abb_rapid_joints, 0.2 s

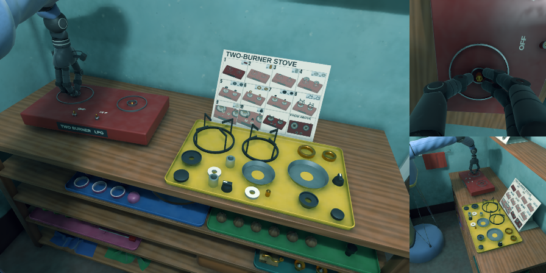R joints 100 -13 -124 67 -60 22 -16, 806 261 105, -1 -1 -100, -99 -15 1, 18, tips 0 -21 177, 15 19 178, -15 19 178. Torso joints 745. Base. Camera 13 -562 677, 75 24 -61, 33 -94 5
MoveAbsJ [100.0,-12.6,-123.6,67.3,-60.3,22.3,-15.9], vmax, fine, tool0;
g_MoveTo 17.7;
Set_thumb [0.0,-20.9,176.7];
Set_index [15.2,19.5,177.9];
Set_middle [-15.2,19.2,177.8];
Set_torso [745.3];
Set_base [0.0,0.0,0.0];

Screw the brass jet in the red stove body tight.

MoveAbsJ [102.6,-14.1,-128.5,68.6,-54.6,25.9,-38.7], vmax, fine, tool0;
g_MoveTo 18.0;
Set_thumb [0.0,-20.7,176.7];
Set_index [15.2,19.3,178.1];
Set_middle [-15.2,20.1,177.9];
